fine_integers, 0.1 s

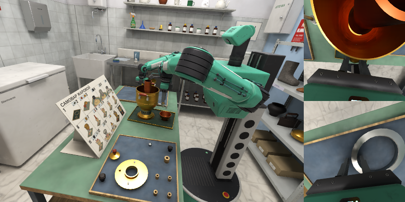R 619 -413 28, 0 0 -100, -98 21 0, 34. L 453 26 151, -1 -3 -100, -23 -97 3, 30. Base. Camera 557 852 541, -3 -90 -44, -100 0 8
61925,-41258,2788,-19764,24387,38,3446,45282,2624,15143,30923,-3544,-69,2980,0,0,0

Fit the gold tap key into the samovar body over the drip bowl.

61881,-41321,2851,-19659,24474,60,46,45322,2606,15157,30931,-3545,-87,6980,-1,0,-1
